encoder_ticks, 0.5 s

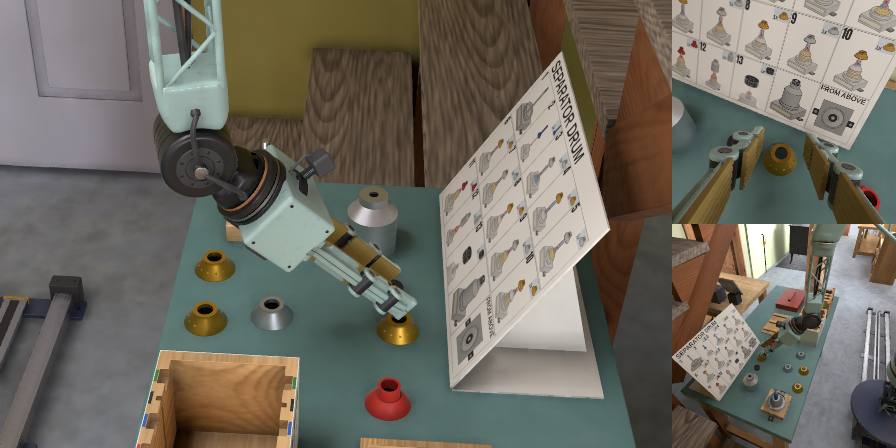R joints -17 53 126 0 -43 0, 834 243 83, 68 20 -71, 29 -96 0, 56. Torso joints 145. Camera 782 -827 971, -1 80 -60, 100 4 3
1856,2648,3477,2050,1557,2044,56,145

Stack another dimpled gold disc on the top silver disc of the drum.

1855,2689,3445,2052,1547,2044,56,145
